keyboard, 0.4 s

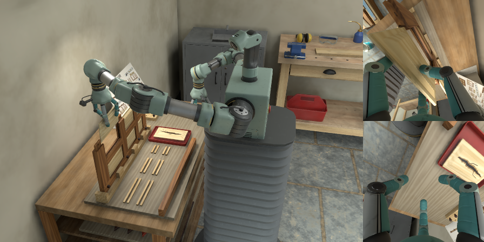R 73 1036 1757, 0 100 0, -97 0 26, 72, tips 0 -44 147, 38 22 146, -38 22 147. L -361 819 1336, 4 100 -1, -96 4 26, 56, tips 0 -1 141, 44 -30 146, -44 -30 146. Base. Camera 2012, -1 53 85, 100 3 0

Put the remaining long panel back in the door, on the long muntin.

R> x1 L> a1 f10 x1
